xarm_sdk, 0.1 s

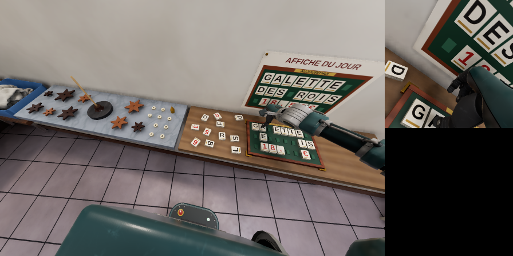R 611 -270 931, 12 1 -99, 99 1 12, 33, tips 18 14 126, 15 79 125, 6 44 74, -10 40 66, -21 39 59. Base. Camera 125 9 1464, 55 12 -82, 21 -98 0
arm.set_servo_cartesian([610.7, -270.1, 931.2, 173.0, -0.2, 90.8])
arm.set_gripper_position(289)
arm.move_thumb(17.7, 13.6, 125.8)
arm.move_index(15.1, 79.0, 125.3)
arm.move_middle(6.4, 43.6, 74.1)
arm.move_ring(-9.8, 40.0, 65.6)
arm.move_little(-21.3, 39.4, 59.1)
base.move(0.0, 0.0, 0.0)

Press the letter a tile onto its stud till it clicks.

arm.set_servo_cartesian([593.1, -257.7, 938.2, 172.5, 0.1, 99.3])
arm.set_gripper_position(288)
arm.move_thumb(15.7, 13.6, 124.8)
arm.move_index(15.2, 78.8, 125.4)
arm.move_middle(6.4, 43.6, 74.2)
arm.move_ring(-9.8, 39.9, 65.5)
arm.move_little(-21.1, 39.4, 59.1)
